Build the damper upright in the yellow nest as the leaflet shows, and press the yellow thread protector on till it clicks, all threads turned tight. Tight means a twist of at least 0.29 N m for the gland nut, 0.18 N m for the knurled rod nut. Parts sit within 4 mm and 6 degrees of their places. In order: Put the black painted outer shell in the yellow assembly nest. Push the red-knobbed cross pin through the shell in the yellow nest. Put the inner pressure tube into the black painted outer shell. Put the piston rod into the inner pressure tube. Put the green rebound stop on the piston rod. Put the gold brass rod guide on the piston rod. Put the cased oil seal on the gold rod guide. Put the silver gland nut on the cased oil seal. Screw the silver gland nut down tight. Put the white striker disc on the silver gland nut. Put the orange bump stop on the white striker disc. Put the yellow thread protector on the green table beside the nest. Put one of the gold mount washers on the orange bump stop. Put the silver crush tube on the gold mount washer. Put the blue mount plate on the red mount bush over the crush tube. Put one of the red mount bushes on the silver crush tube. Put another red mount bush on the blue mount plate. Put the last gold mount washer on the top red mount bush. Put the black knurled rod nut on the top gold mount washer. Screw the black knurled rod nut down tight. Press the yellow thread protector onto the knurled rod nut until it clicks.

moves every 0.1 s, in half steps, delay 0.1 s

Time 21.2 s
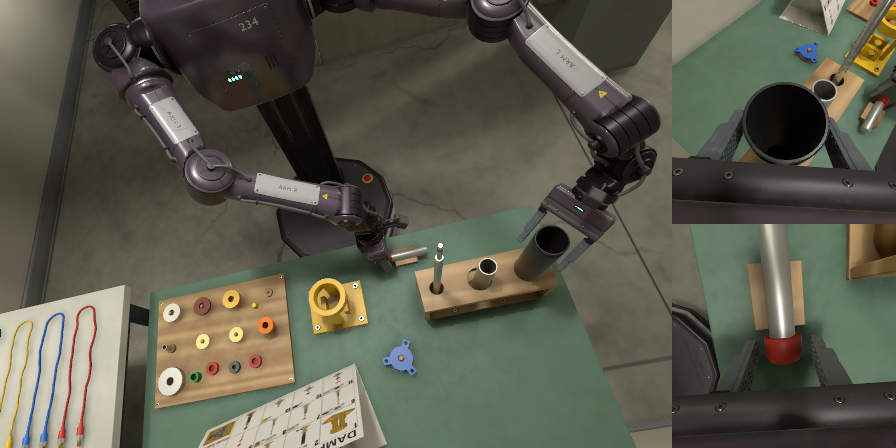C564 R485757336520596482515479403052e408649350 L563698312445567450433500574076e547626404

L494500500
hold
R498498501501498498460 L495498503500500500460
R498498501501498498460 L497498503500500500460
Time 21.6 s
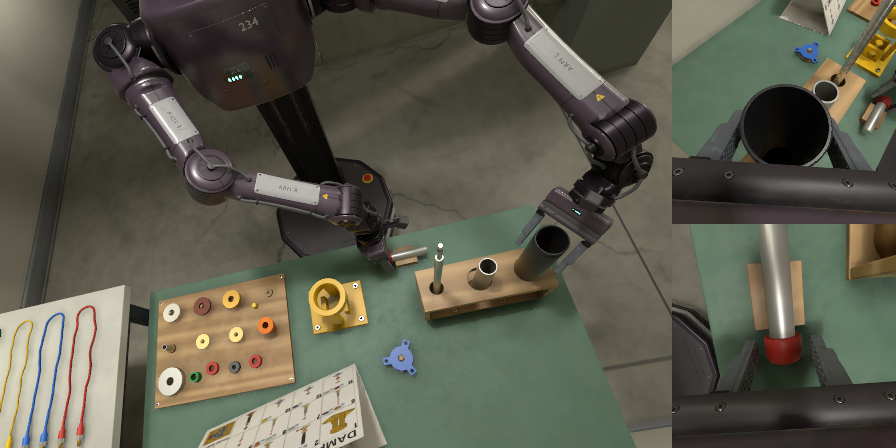C564 R485757336520596483515479403052e408649350 L562699312445567450432500574076e546627403

R498498501500500500460 L495496503500500500460
R498498501500500500460 L495496503500500500460
R499498502498500499464 L495496505500500500460
L495496505500500500490
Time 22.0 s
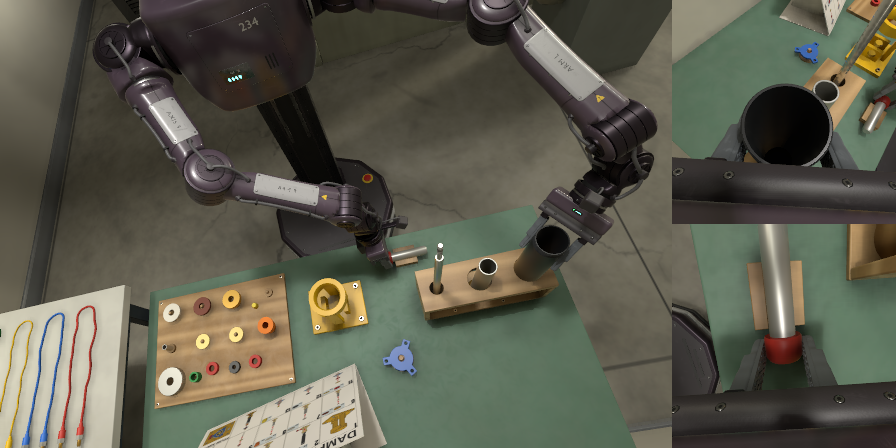C564 R485757336520596483515480403035e407649350 L562699312445567450433500574059e546627403

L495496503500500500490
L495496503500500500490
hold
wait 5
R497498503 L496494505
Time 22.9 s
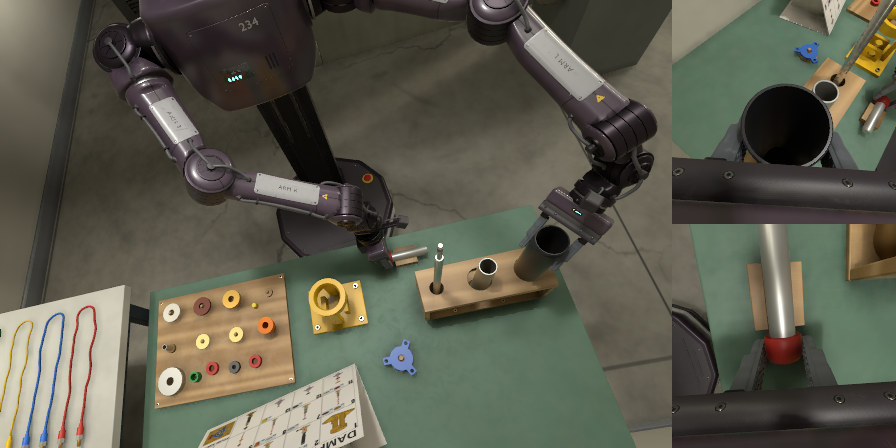C564 R485757336520596482515479403035e407649350 L562699312445567450433500574059e546627403

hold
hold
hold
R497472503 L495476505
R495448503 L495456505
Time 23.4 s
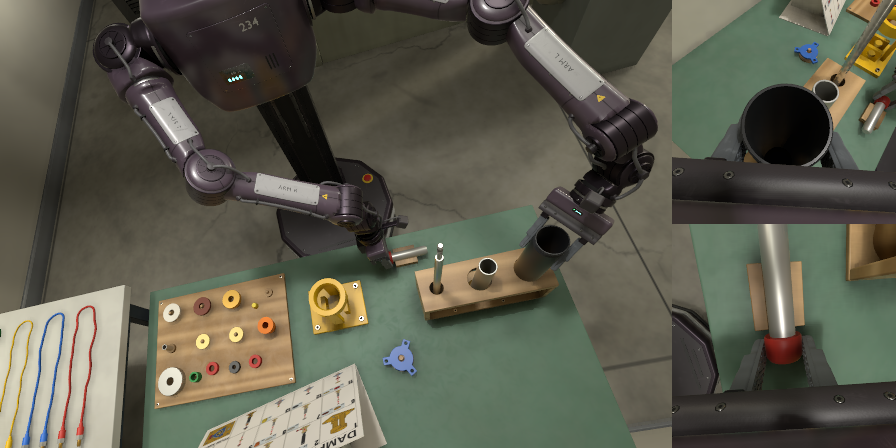C564 R485757336520596482515479403035e407649350 L563699312445567450433500574059e546627403

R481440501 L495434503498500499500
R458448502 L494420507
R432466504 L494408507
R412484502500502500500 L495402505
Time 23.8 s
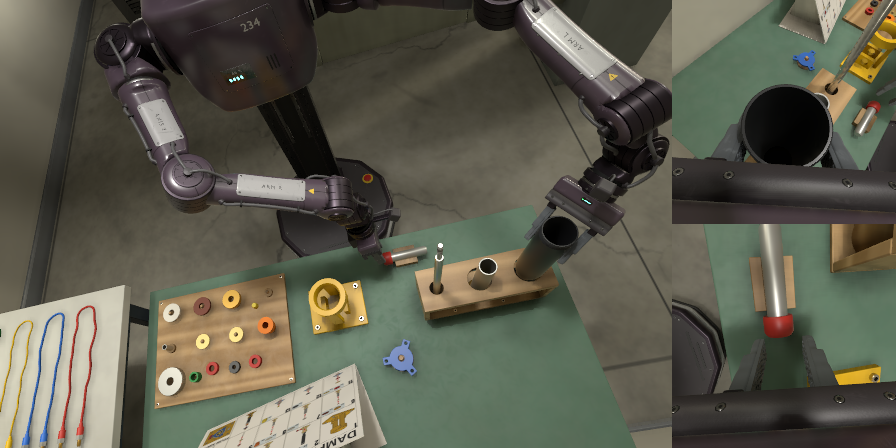C564 R479745336521596482515479403033e401642344 L563686312445568451432499574059e548621406

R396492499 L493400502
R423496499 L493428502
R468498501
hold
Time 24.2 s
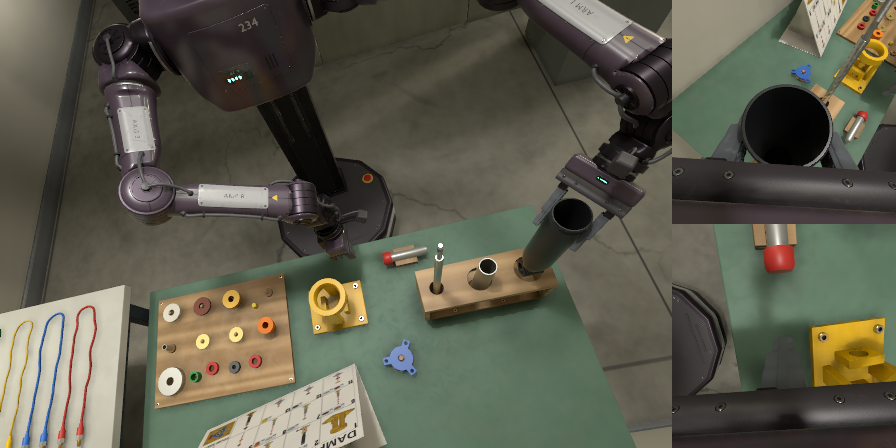C564 R462744336521596482514479403000e384638337 L562670312446568450433500574059e548613407

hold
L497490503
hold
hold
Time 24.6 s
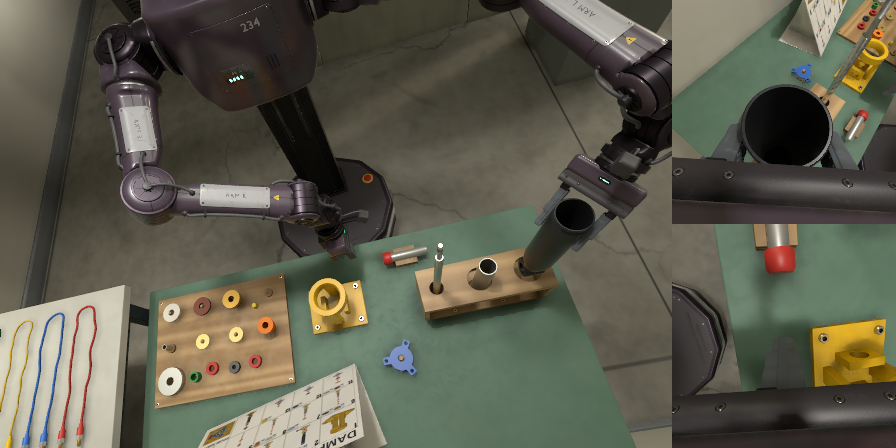C564 R463744336520596482514479403000e384638337 L563671312445567450433500574059e548613407

hold
hold
hold
R522500502500500500540 L495490505
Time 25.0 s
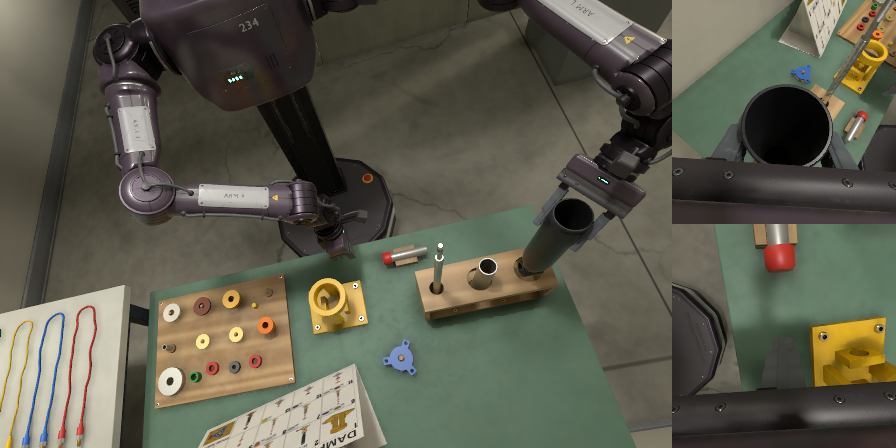C564 R462744336520596482514479403000e384638337 L563671312445567450433500574059e548613407

R549502504500500500540
R574504504500500500540
R584504503500500500540 L496492507
R572502502500500500540
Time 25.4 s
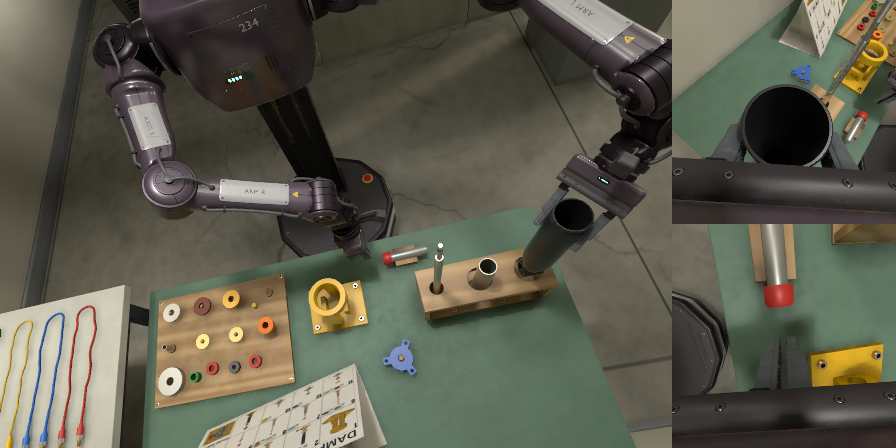C564 R475745336520596483514479403013e394640340 L563671312445567450433500574059e548613407

R549500504500500500532
R522498502499500498500
hold
hold
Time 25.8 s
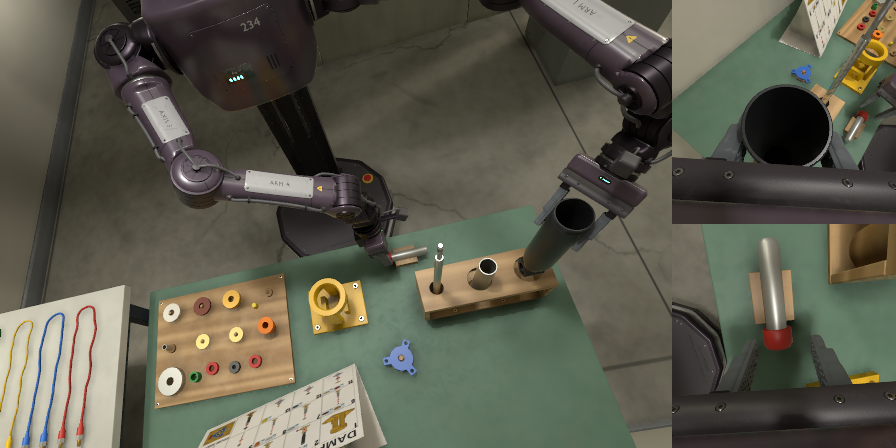C564 R485746336520596482514479403052e405642346 L563671312445567450433500574059e548613407

hold
hold
hold
R499516502
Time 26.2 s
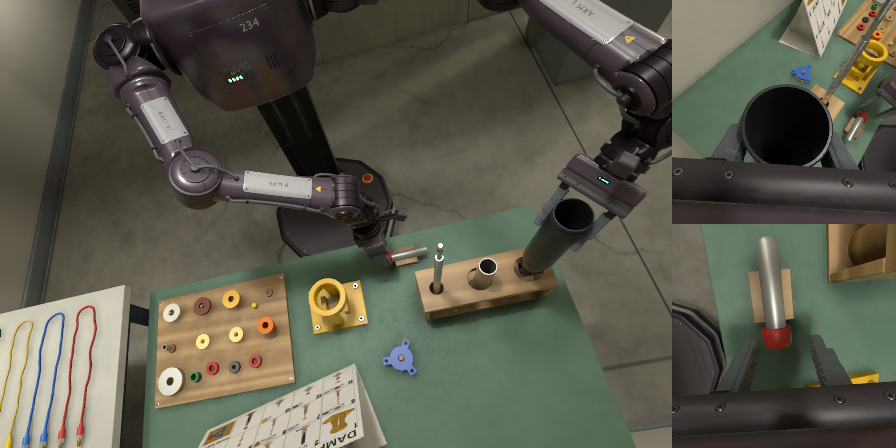C564 R485746336520596482514479403052e404642346 L563671312445567450433500574059e548613407

R499534502500498500500
R498538501
R498534501
R497528503
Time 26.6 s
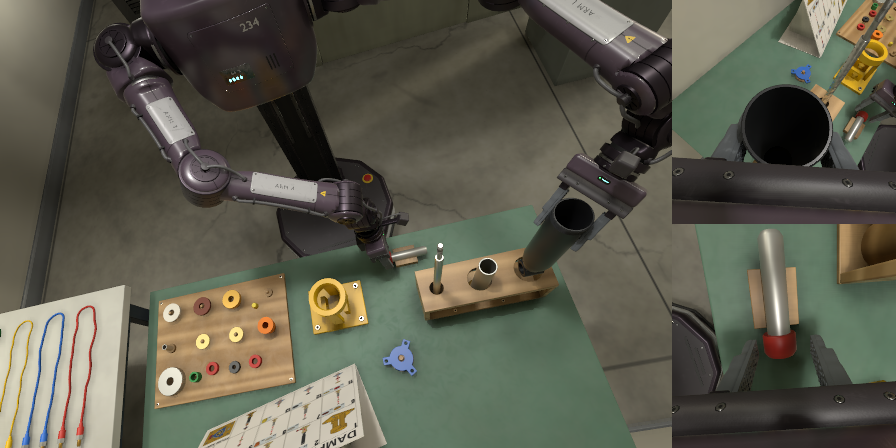C564 R485753336520596483515479403052e406646348 L563671312445567450433500574059e548613407

R497520503
R498510501
hold
hold
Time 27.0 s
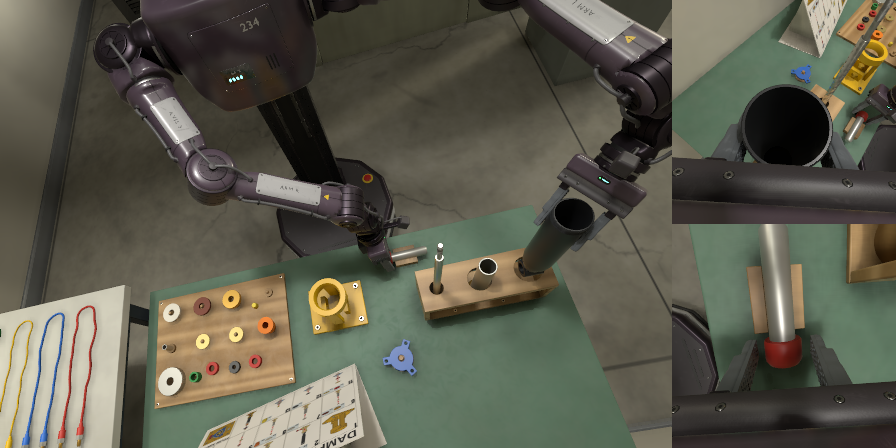C564 R486757336520596483515479403052e408649350 L563671312445567450433500574059e548613407

R495496503500500500460
R495496503500500500460
R495498503500500500460
R496498501498500499460
R498498501498500499464
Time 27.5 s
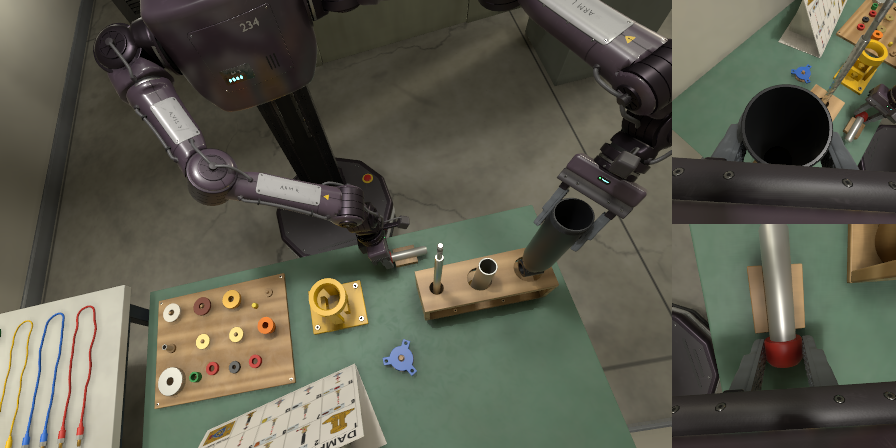C564 R485757336520596483515479403036e408649350 L563671312445567450433500574059e548613407

hold
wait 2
R497490503
R497482503
R498476501
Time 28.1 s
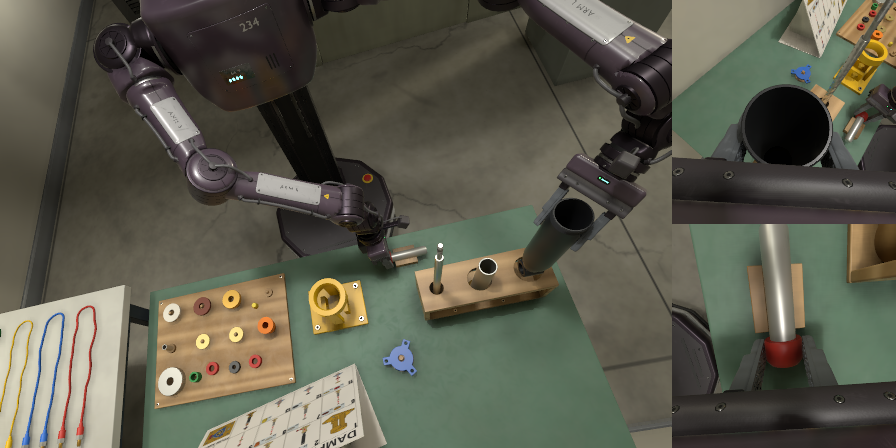C564 R485757336520596482515479403035e408649350 L563671312445567450433500574059e548613407

R496476501
R495480503501500498500
hold
hold
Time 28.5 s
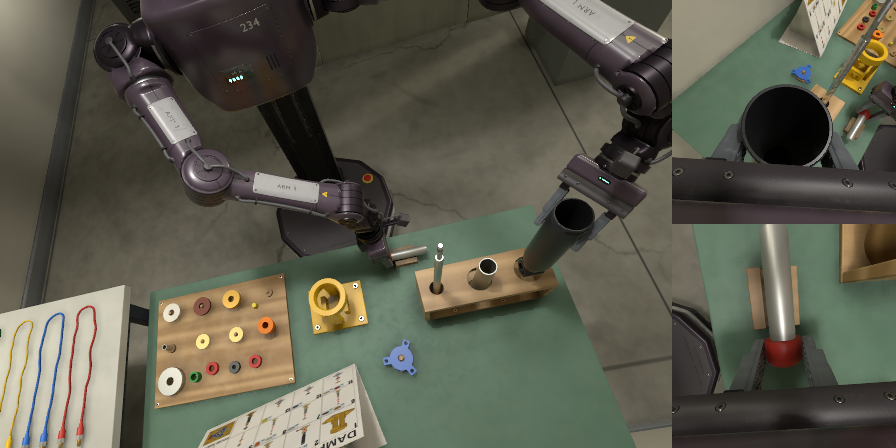C564 R485753336520596482516479403035e407646349 L563671312445567450433500574059e548613407

hold
R497480503
R493464502
R483460501
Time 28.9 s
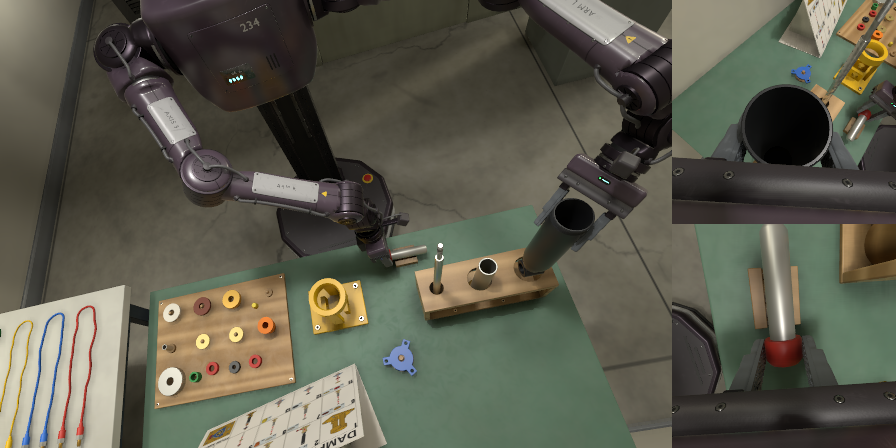C564 R485753336520597483516479403036e407646348 L563671312445567450433500574059e548613407

R470468504
R453478503
R439486503501500498500
R427490502
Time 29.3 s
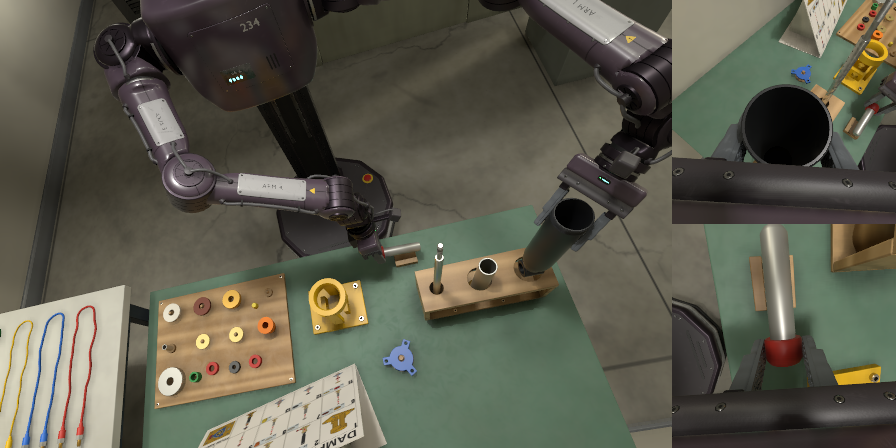C564 R480746336520596482516479403035e400642343 L563671312445567450433500574059e548613407

R420492504
R416492501
R414492496501502498500 L494486507
R410494493 L493468509
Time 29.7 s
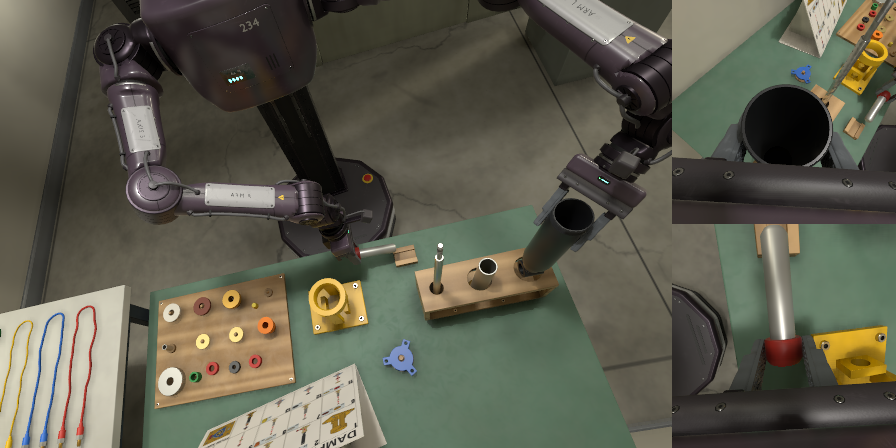C564 R463745336520596483515479403035e385638337 L563671312445567450433500574059e548613407

R405496490 L490448512
R404498487 L479448523
R404498487 L464460538
R408496486 L446476557
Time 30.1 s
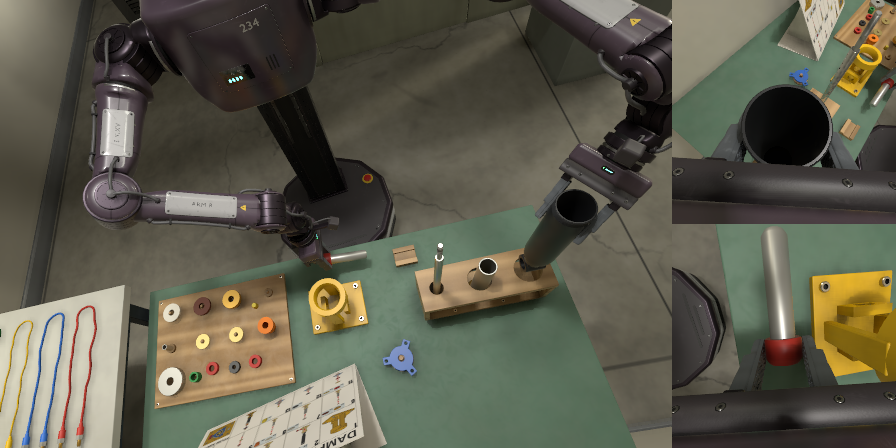C564 R443745333520596483514480403035e366635335 L561664313446568450433500574059e549610411

R410498487 L433482568
R409500484 L415486563
R412500481e423496524 L401486547
R424502474e435502525 L392486521
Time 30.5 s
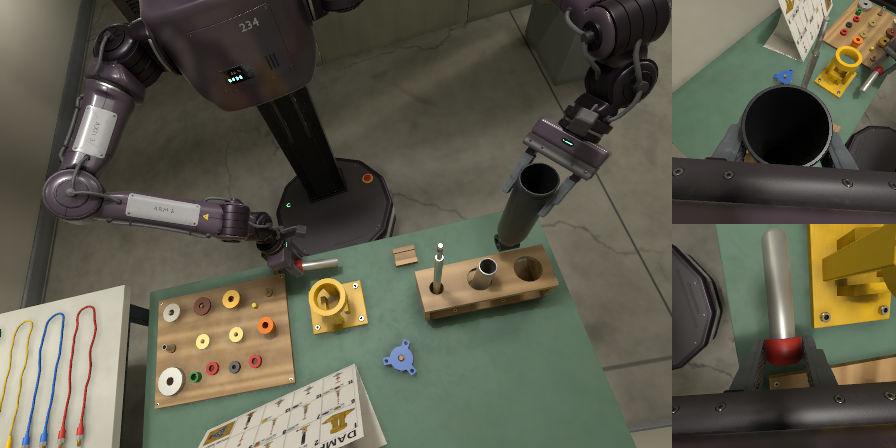C564 R423745330520596483514479403035e348631338 L548661326446568450432500573059e554615432

R441504466 L390486500
R463506454 L391486488
R479510444 L393492488
R494510440 L393488488
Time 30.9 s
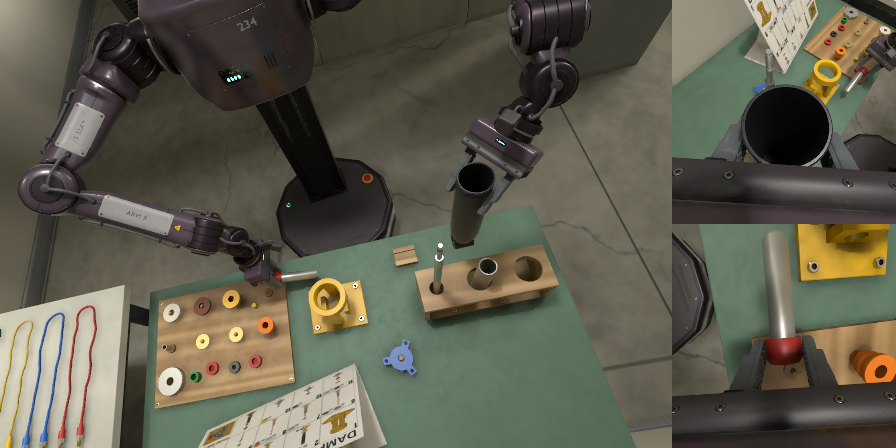C564 R410747322521596483514480403036e338631342 L524660327445567450432500574059e554617439

R502510440 L391488488
R508510442 L392486484
R507510446 L391486479
R505510460 L393486476e492484433
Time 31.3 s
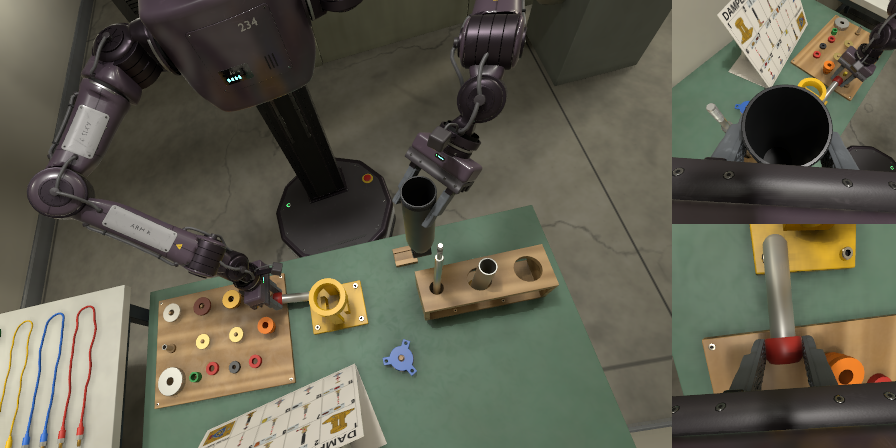C564 R410750309520596483514480403036e343633340 L500659323445567450432500574059e554617433

R502510471 L396488472e489480428
R504510480 L399488469
R505510483 L400486465498500499500
R502506492 L401486461
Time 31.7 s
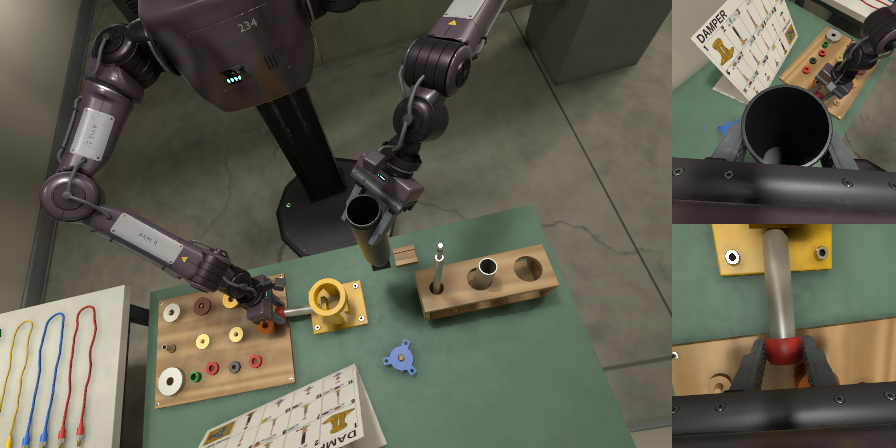C564 R412753301521596483514480403036e347635339 L477659316445567450433500574059e552614418

R500500500 L401488459
L405488460
L412490465
L436504476e459494440
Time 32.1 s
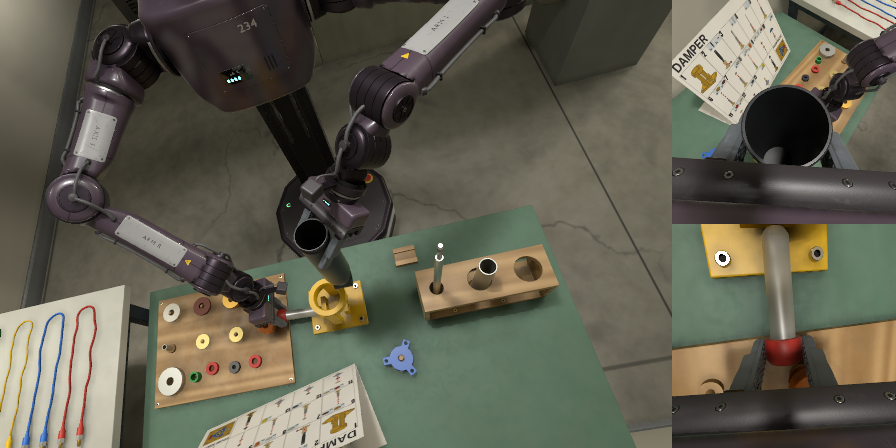C564 R412754300521596483514480403035e348636339 L455658307445567450433500574059e544612398

L463520485e470502460
L487532494e485512479
L499536502
L505540505
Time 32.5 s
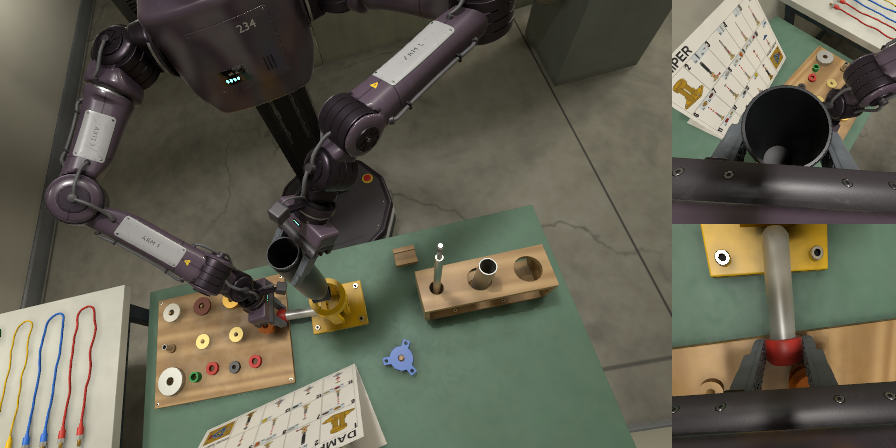C564 R412754300521596483514479403035e348636339 L444662302445567450433500574059e537613389

L505540505
L503542503
L503546505
L501544504
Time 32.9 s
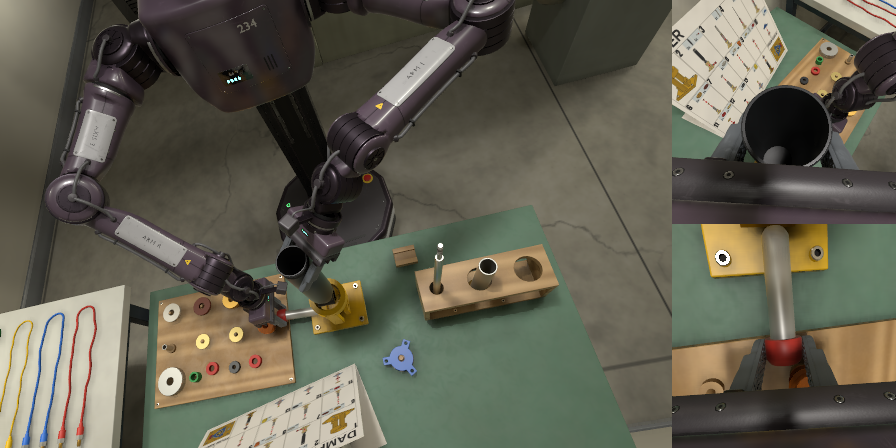C564 R412754300521596483514479403035e348636339 L445674302445567450433501574059e537618389

L501538504
R499496502 L502520507
hold
hold
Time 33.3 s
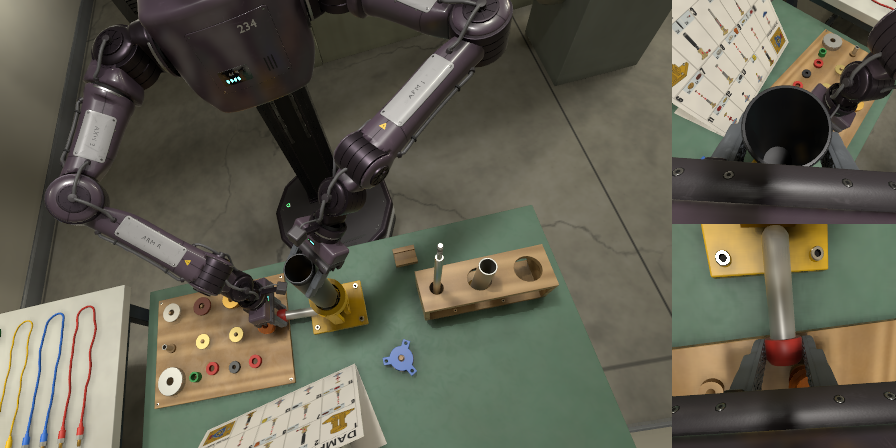C564 R412754300521596483514480403035e348636339 L445684302445567450433500574059e537622388

hold
hold
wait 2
L503492503
hold
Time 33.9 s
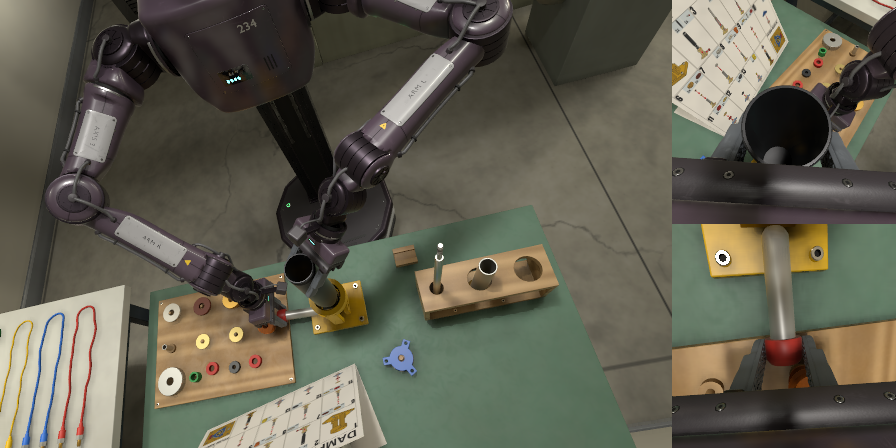C564 R412754300521596483514480403035e348636339 L445684302445567450433500574059e537622388

hold
L503492505
hold
L501494504
L500498506
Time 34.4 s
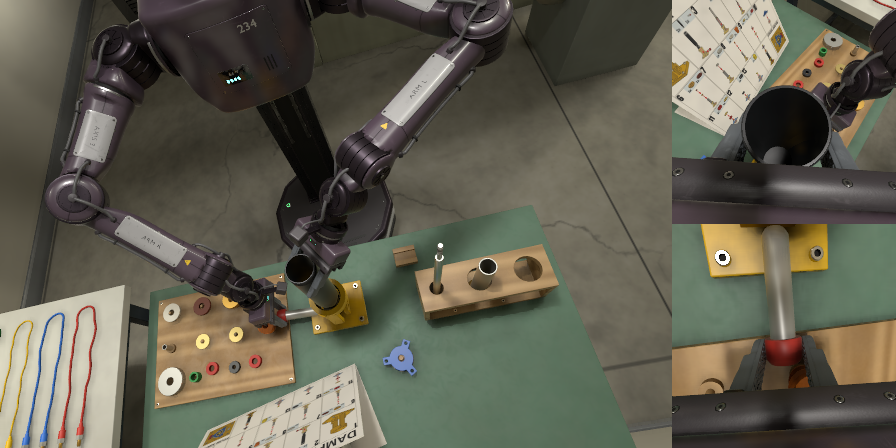C564 R412754300521596483514480403035e348636339 L445684302445567450433500574059e537622388

L500502506
L501504504
L501502504
L501502504
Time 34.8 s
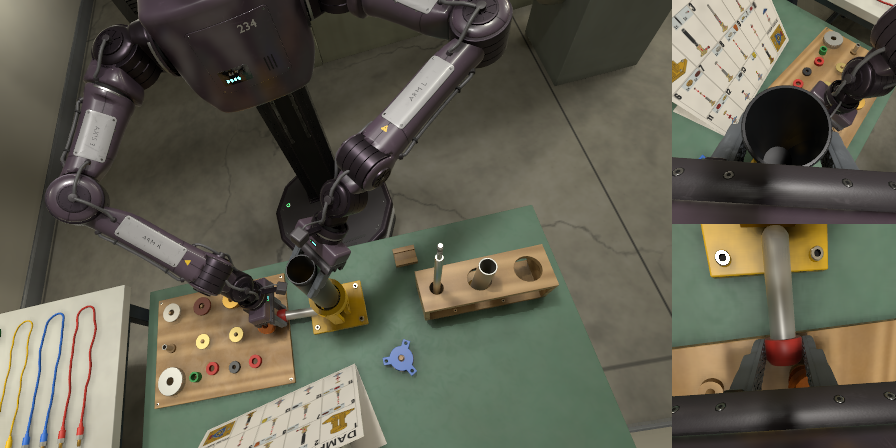C564 R412754300521596483514480403035e348636339 L445686302445567450433500574059e537623388

L503500505
hold
L505492504
L507490504
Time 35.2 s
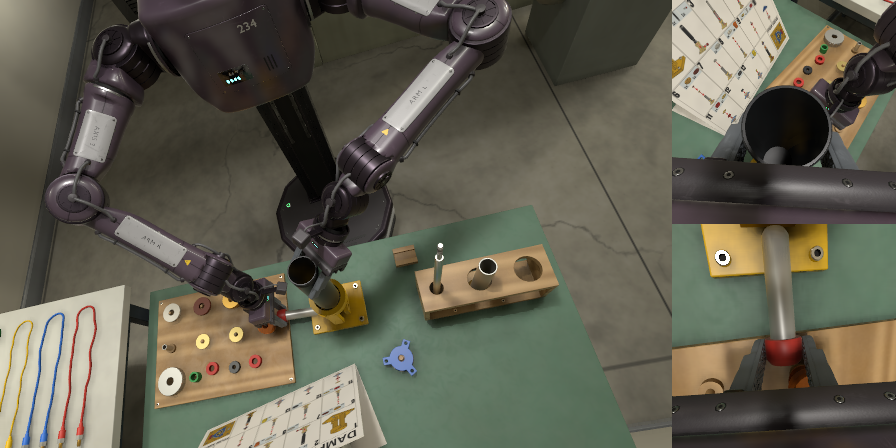C564 R412754300521596483514480403035e348636339 L445687302445567450433500574059e537624388

L509492505
hold
L505498505
L503502503
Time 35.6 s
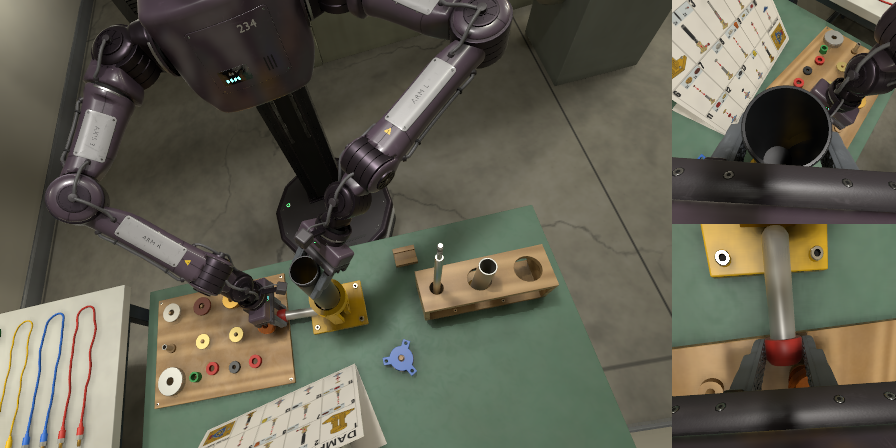C564 R412754300521596483514480403035e348636339 L446687302445567450433500574059e538624389

L503506503
L503502503
L503496505
hold
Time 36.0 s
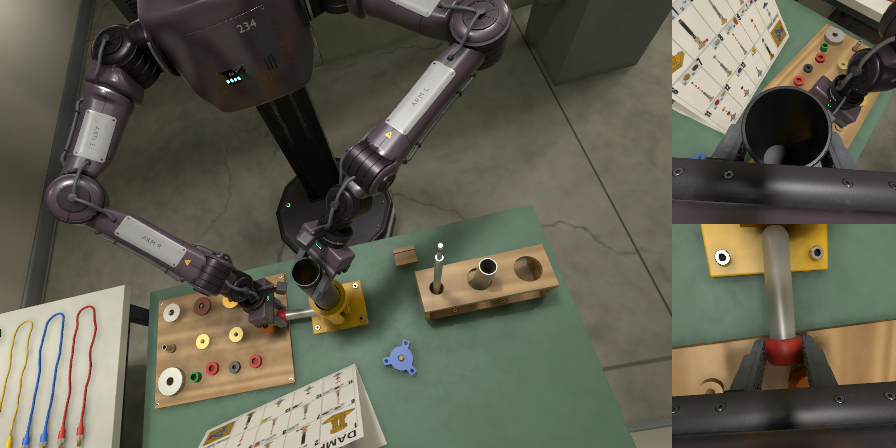C564 R412754300521596483514480403035e348636339 L446690302445567450433499574059e537625389

hold
L499504504
L495518503
L495522503
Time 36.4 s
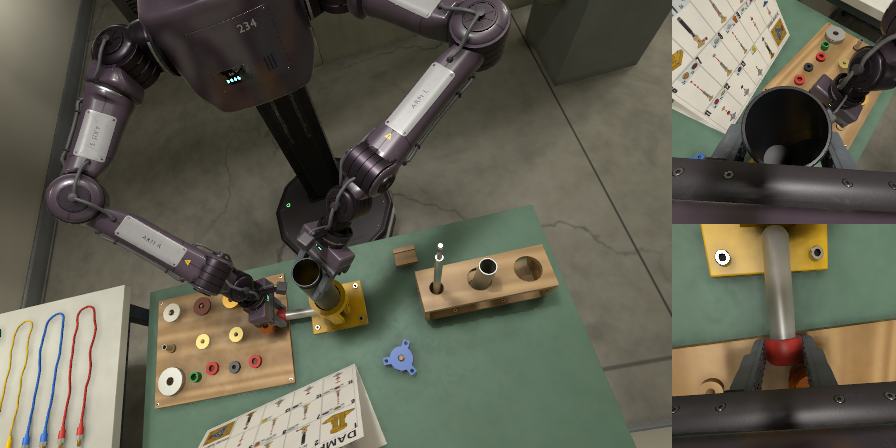C564 R412754300521596483514479403035e348636339 L446692302445567450433500574059e537626389

L497516503e489506488
L499512504e492502491
L499512504499500502521
L499504504
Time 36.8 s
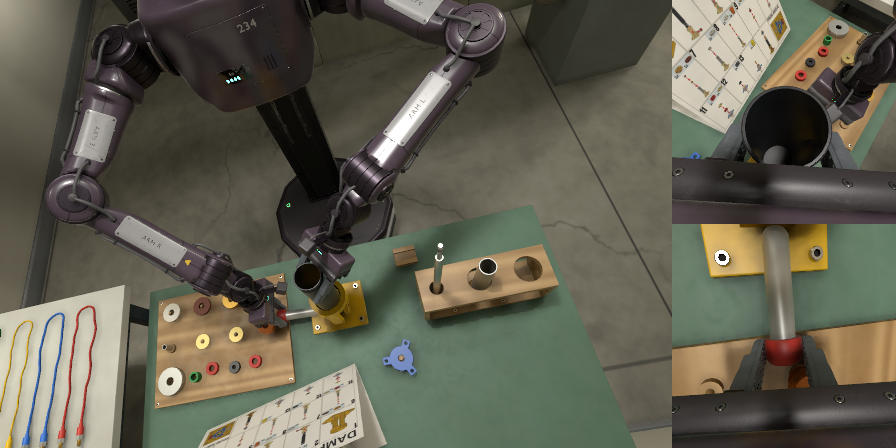C564 R412754300521596483514480403035e349636338 L445697302445567450433500574059e536627387

hold
hold
hold
hold
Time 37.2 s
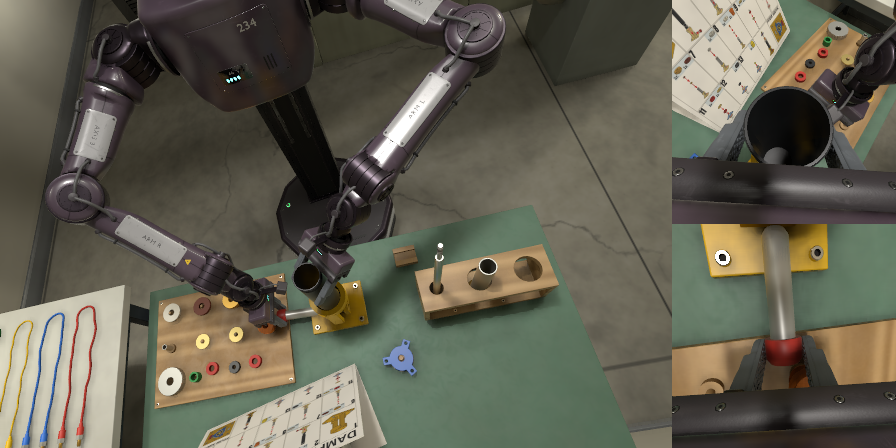C564 R412754300521596483514479403035e349636338 L445697302445567450433500574075e536628387

hold
hold
hold
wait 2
R501498502499498496500
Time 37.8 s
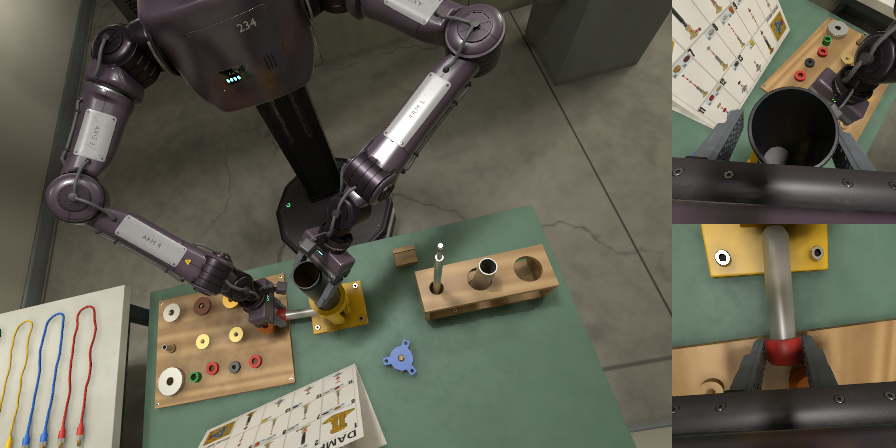C564 R412754300521596483514479403035e349636338 L445697302445567450433500574080e536628387

R501498502500498492500
R503498503501498488500
R504496501501496488500
R502496501501498488500
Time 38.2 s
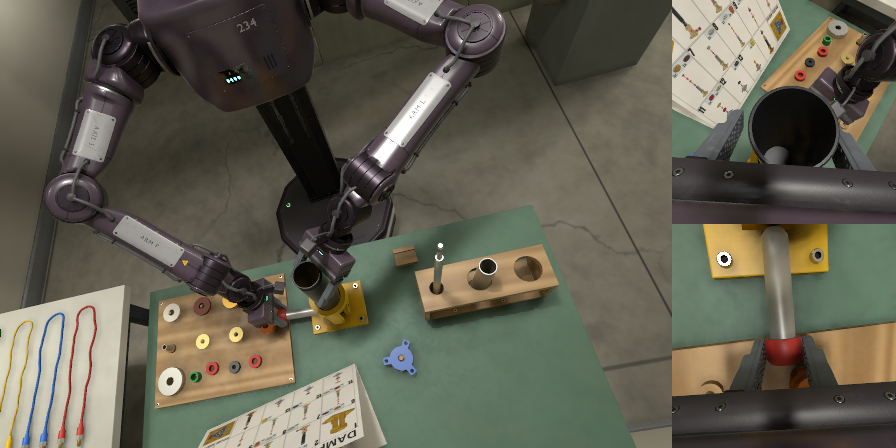C564 R413754300526595483515479403035e347636339 L445697302445567450433500574080e536628387

R503496503501498488500
hold
hold
hold
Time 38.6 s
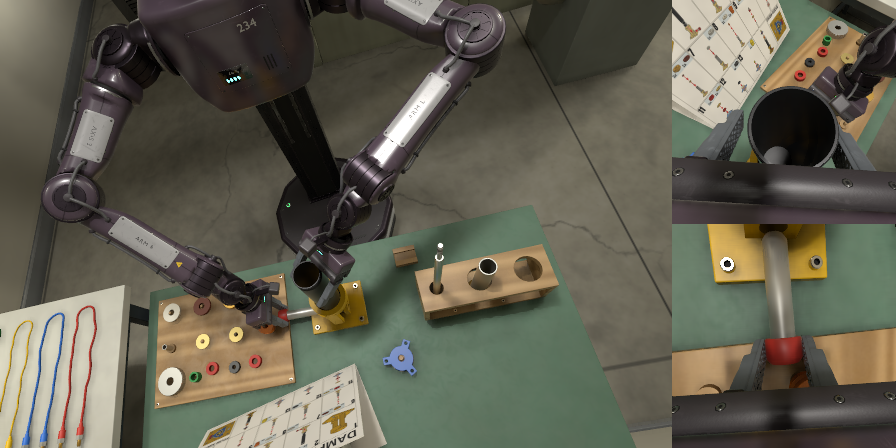C564 R413754300533593485515479403035e344637340 L445697302445567450433500574080e536628387

hold
hold
R501498502
R503498503
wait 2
R499498502
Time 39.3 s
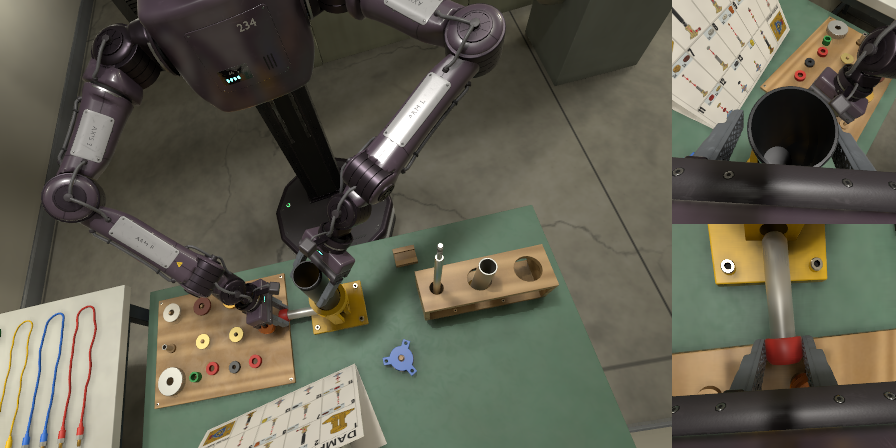C564 R414755300533593485515479403035e344637340 L445697302445567450433500574080e536628387

hold
R499500502
R501506502499500502510
hold
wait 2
